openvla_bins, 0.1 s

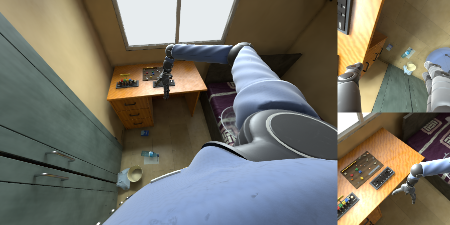R -71 -207 1054, -26 61 74, 54 73 -41, 152, tips 0 -92 177, 15 90 178, -15 90 178. Base. Head -30 53. Camera 1666, 0 -60 -80

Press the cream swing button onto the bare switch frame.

120 130 127 132 123 116 255 128 128 128 128 128 128 128 128 128 128 128 128 128 128
